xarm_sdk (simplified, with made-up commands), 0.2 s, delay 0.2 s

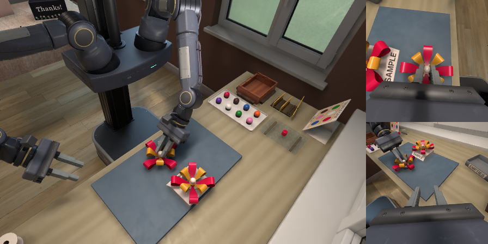R 457 -474 128, 58 58 -57, 70 -71 -1, 35. L 538 -211 57, 0 -60 -80, -100 0 0, 17. Base. Camera 890 -520 738, -44 51 -74, 71 70 7
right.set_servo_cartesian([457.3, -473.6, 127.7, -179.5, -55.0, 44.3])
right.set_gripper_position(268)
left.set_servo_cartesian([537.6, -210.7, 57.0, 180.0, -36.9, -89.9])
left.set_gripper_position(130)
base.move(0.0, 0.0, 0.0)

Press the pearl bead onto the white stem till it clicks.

right.set_servo_cartesian([456.9, -473.3, 128.0, -179.4, -55.0, 44.3])
left.set_servo_cartesian([536.8, -212.6, 37.9, 180.0, -36.9, -89.9])
left.set_gripper_position(0)
base.move(0.0, -0.1, 0.0)
